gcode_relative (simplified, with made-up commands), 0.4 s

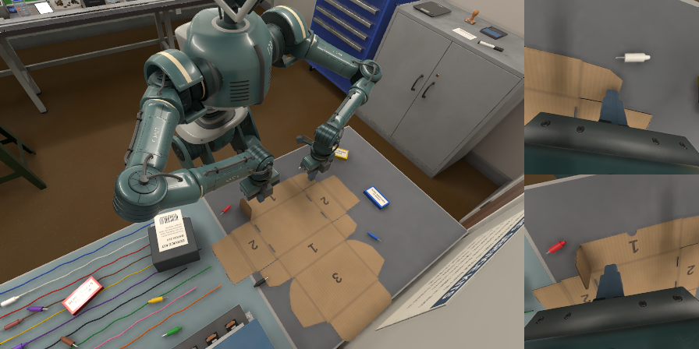R 317 -147 70, 3 12 -99, 22 97 12, 0. L 368 81 20, 1 0 -100, 23 97 0, 0. Base. Camera 588 -535 813, -35 49 -79, 74 67 9

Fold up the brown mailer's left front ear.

T1 G91 G1 X1.8 Y6.9 Z-50.6 A-6.5 B1.1 C-0.1 S0.3
T2 G91 G1 X5.7 Y26.9 Z-10.2 A0.2 B0.1 C0.0 S0.0
